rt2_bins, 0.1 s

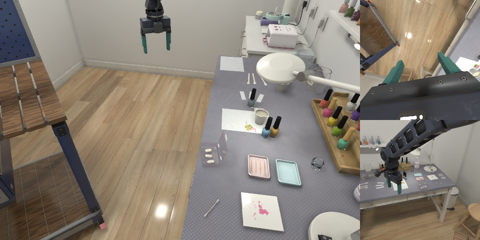R 284 696 1004, 0 0 -100, 22 98 0, 88. Camera 1123 266 1380, -65 42 -63, 54 84 0

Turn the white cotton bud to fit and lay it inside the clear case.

0 146 123 124 128 128 120 63
